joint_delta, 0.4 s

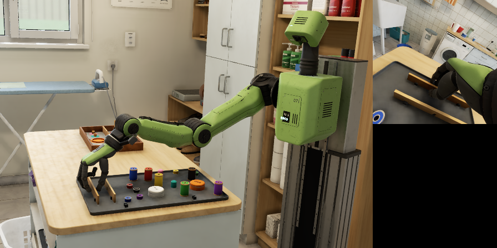R joints 60 8 47 -66 18, 779 -244 30, 11 11 -99, 93 -35 6, 15, tips 15 31 125, 24 62 125, 6 62 126, -10 40 66. Torso joints 627. Base. Camera 1457 936 574, -65 -72 -24, -75 66 5

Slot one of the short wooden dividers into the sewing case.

R500500500500500485t500508500i500492500m500491500r500501499 B500500500
